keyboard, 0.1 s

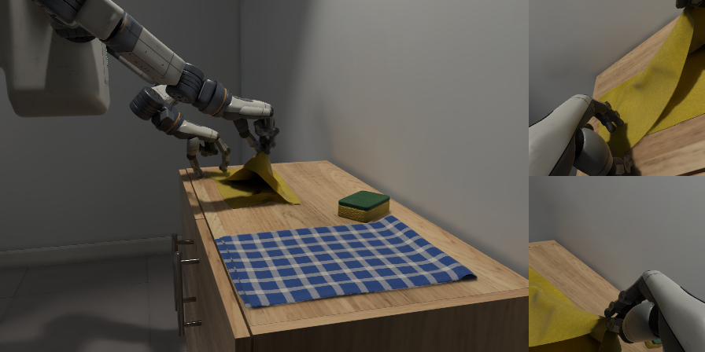R 0 200 998, 33 92 21, 85 -38 36, 0, tips 15 38 125, 24 49 125, 5 47 125, -11 43 56, -22 42 51. L -129 287 1154, 21 97 9, -90 23 -38, 41, tips 15 -18 124, 24 -75 126, 6 -75 125, -10 -41 66, -21 -39 60. Camera 309, 0 25 97, 100 0 0

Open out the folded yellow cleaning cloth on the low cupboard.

L> d4 w2 thumb 1 0 0
